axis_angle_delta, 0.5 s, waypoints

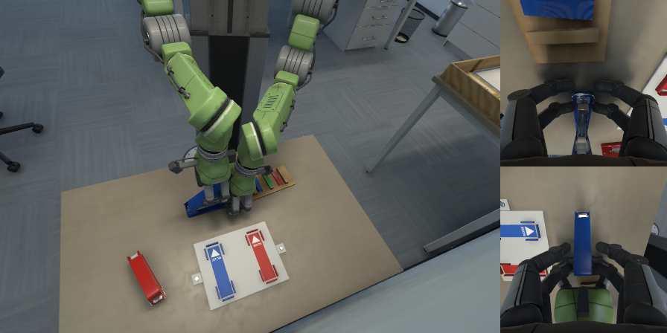R 448 -95 94, 1 -5 -100, -97 -24 0, 36, tips 19 -26 146, 18 26 147, -18 26 146, -18 -27 146. L 437 -42 5, 6 -22 -97, 97 24 1, 23, tips 18 20 130, 18 -19 130, -18 -20 131, -18 21 131. Base. Camera 782 -106 669, -56 17 -81, 15 98 11

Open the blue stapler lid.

right position: 0.2 -0.2 0.0; rotation: 0.73 0.68 -0.02 0.8; gripper: 1.5; thumb: 0.0 1.2 0.0; index: 0.0 -1.2 0.0; middle: 0.0 -1.1 0.0; ring: 0.0 1.2 0.0
left position: -0.2 0.1 -0.5; rotation: 0.79 0.62 0.00 0.5; gripper: 2.3; thumb: 0.0 0.0 0.0; index: 0.0 0.0 0.0; middle: 0.0 -0.5 0.3; ring: 0.0 0.2 0.2
base: 0.0 0.0 0.0
